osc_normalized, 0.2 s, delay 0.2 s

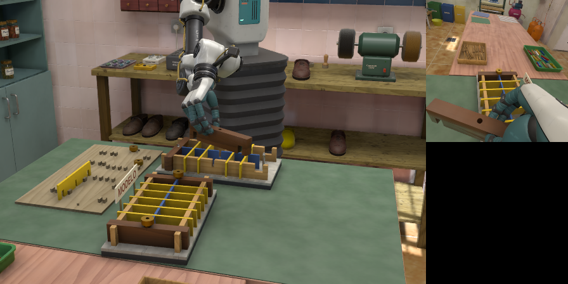R 592 -390 207, 39 19 -90, 44 -90 0, 18, tips 15 29 124, 24 62 125, 6 62 125, -9 38 59, -21 39 54. Base. Camera 1788 -937 640, -86 39 -34, 42 91 0

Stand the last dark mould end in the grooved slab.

[-0.002, 0.146, 0.010, -0.006, 0.006, 0.231, 0.93, 0.000, 0.000, 0.000, 0.000, 0.000, 0.000, 0.000, 0.000, 0.000, 0.000, 0.000, 0.000, 0.000, 0.000, 0.000, 0.000, 0.000, 0.000]
